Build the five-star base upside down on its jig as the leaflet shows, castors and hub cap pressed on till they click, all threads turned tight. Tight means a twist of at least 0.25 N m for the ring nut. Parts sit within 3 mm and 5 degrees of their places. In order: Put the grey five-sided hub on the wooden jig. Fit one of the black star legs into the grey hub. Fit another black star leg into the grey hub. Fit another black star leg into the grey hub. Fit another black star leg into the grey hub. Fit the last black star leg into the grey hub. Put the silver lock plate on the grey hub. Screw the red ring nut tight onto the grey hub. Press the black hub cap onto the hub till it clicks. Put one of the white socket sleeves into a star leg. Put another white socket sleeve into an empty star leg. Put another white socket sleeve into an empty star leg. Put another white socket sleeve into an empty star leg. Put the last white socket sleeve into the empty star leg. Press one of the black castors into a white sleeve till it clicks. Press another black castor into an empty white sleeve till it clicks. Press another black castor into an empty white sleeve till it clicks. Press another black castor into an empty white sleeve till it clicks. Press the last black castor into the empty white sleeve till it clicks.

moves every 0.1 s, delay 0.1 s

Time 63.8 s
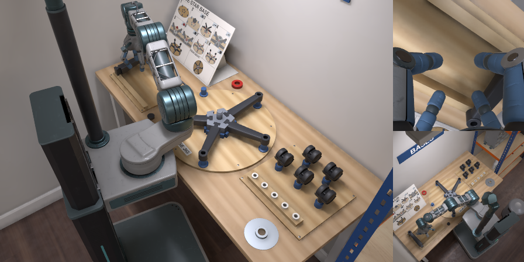C546 R423755604501600499465501594067t500457657i543500658m500543657r457500658e451681539

R468508537502529500500
R479507525502526501500
R490506515501519501500
R496505508501512500500
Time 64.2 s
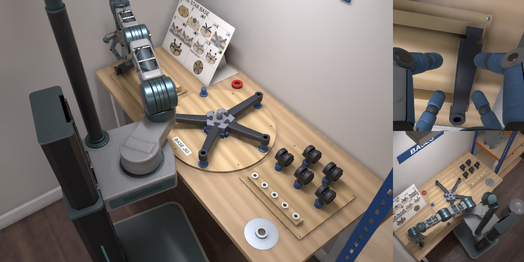C546 R409759620500600499506501600067t500457657i543500658m500543657r457500658e436692553

R498503503
hold
hold
hold
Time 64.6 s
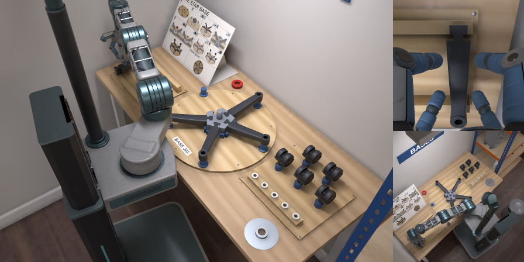C546 R408760622500600500517500599067t500457657i543500658m500543657r457500658e434694555

R500506500
R501512501
R501518501
R501519501e501511502
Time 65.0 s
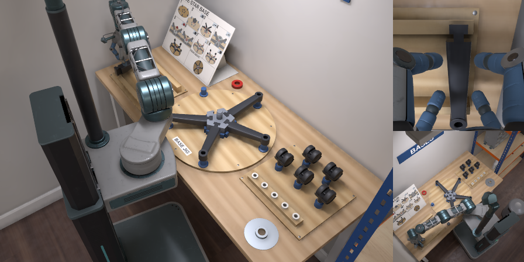C546 R408763622500600500516500599067t500457657i543500658m500543657r457500658e434694555

R500517500e501511501
R500512500
R500507499
R500502500
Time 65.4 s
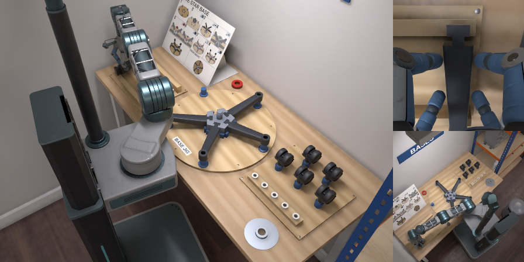C546 R408770622500600500516500599067t500457657i543500658m500543657r457500658e434698555

hold
hold
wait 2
Rt500505500i494500500m500496500r505500500
hold
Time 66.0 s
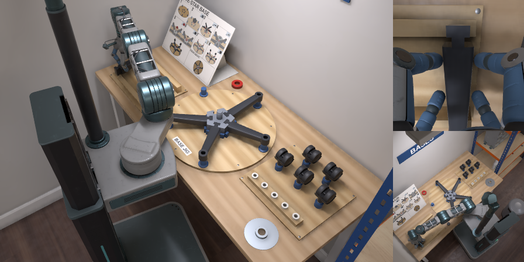C546 R408770622500600500516500599067t500457657i543500658m500543657r457500658e434699555

Rt500505500i494500500m500496500r505500500
Rt500499500i499500500m500496500r505500500
Rm500496500r505500500
Rm500496500r502500500
Rm500496500r499500500
